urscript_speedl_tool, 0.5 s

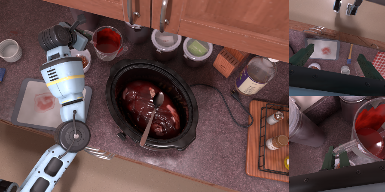R -224 944 557, 30 79 53, 81 8 -59, 12. L -517 737 162, 0 100 0, -96 0 28, 110. Camera 1108, -1 95 31, 100 1 0

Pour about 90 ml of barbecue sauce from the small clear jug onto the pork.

speedl(in_tool([-0.008, 0.011, -0.211, 0.27, -0.08, 0.20]), a=5) # right
rq_move(255) # right
speedl(in_tool([0.000, 0.000, 0.000, 0.00, 0.00, 0.00]), a=5) # left
rq_move(0) # left
